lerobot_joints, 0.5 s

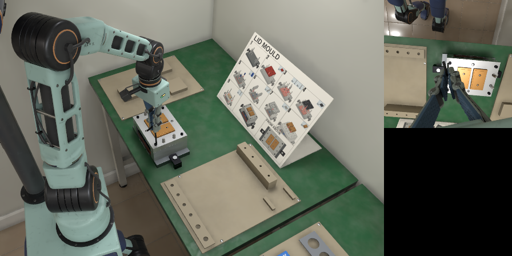R joints -75 8 -31 124 4 50 11, 289 254 180, 1 -1 -100, -50 87 -2, 4. Torso joints 337. Base. Camera 115 -566 1059, 23 64 -73, 94 -33 1
{"j1.pos": -74.5, "j2.pos": 7.6, "j3.pos": -31.4, "j4.pos": 123.6, "j5.pos": 4.1, "j6.pos": 50.3, "j7.pos": 10.8, "grip.pos": 3, "t1.pos": 337.2, "forward.pos": 0.0, "left.pos": 0.0, "turn_left.pos": 0.0}

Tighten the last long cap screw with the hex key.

{"j1.pos": -70.2, "j2.pos": 8.0, "j3.pos": -27.4, "j4.pos": 122.7, "j5.pos": 4.1, "j6.pos": 50.1, "j7.pos": -52.6, "grip.pos": 0, "t1.pos": 336.4, "forward.pos": 0.0, "left.pos": -0.1, "turn_left.pos": 0.0}
